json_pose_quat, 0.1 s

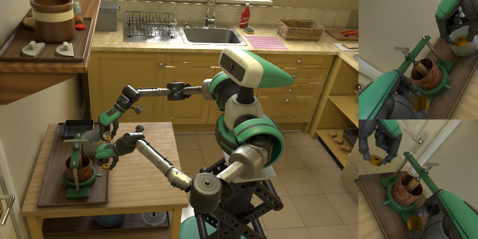R 597 -94 160, 12 6 -99, 86 49 13, 14, tips 15 26 124, 15 65 125, 7 45 62, -10 43 56, -22 42 51. L 590 93 162, 11 -5 -99, -89 44 -12, 14, tips 16 -27 124, 16 -66 125, 7 -45 63, -10 -43 56, -22 -42 51. Base. Camera 492 1120 1078, -14 -82 -56, -99 12 8
{"right": {"position": [0.597, -0.094, 0.160], "rotation": [0.036, 0.500, 0.864, 0.053], "gripper": 0.014, "thumb": [0.015, 0.026, 0.124], "index": [0.015, 0.065, 0.125], "middle": [0.007, 0.045, 0.062], "ring": [-0.010, 0.043, 0.056], "little": [-0.022, 0.042, 0.051]}, "left": {"position": [0.590, 0.093, 0.162], "rotation": [0.032, -0.529, 0.847, -0.050], "gripper": 0.014, "thumb": [0.016, -0.027, 0.124], "index": [0.016, -0.066, 0.125], "middle": [0.007, -0.045, 0.063], "ring": [-0.010, -0.043, 0.056], "little": [-0.022, -0.042, 0.051]}, "base": [0.000, 0.000, 0.000]}

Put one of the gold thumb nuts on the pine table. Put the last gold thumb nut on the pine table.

{"right": {"position": [0.567, -0.105, 0.102], "rotation": [0.034, 0.498, 0.865, 0.051], "gripper": 0.000, "thumb": [0.016, 0.042, 0.119], "index": [0.017, 0.049, 0.120], "ring": [-0.010, 0.044, 0.055]}, "left": {"position": [0.560, 0.084, 0.104], "rotation": [0.032, -0.532, 0.845, -0.049], "gripper": 0.000, "thumb": [0.017, -0.043, 0.120], "index": [0.017, -0.052, 0.121], "ring": [-0.011, -0.042, 0.057]}}
